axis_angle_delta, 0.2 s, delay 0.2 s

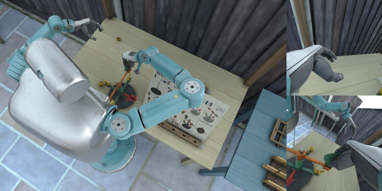R 374 -50 228, -14 9 -99, 20 98 6, 0, tips 16 39 124, 24 51 126, 7 54 125. L 457 202 252, 6 -74 -67, -100 -8 0, 53, tips 15 -13 124, 24 -81 125, 6 -81 125. Base. Camera -68 -407 1266, 30 18 -94, 49 -87 -1

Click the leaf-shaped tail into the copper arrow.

right position: 0.0 0.1 -0.2; rotation: 0.02 0.95 0.32 1.2; gripper: 0.4; thumb: 0.0 -0.3 -0.1; index: 0.0 0.3 0.0; middle: 0.0 0.3 -0.1
left position: 6.3 -0.4 -6.6; rotation: 0.98 0.01 -0.21 16.3; gripper: 6.0; thumb: 0.0 0.3 0.0; index: 0.0 -0.3 0.0; middle: 0.0 -0.3 0.0
base: 0.0 0.0 0.0
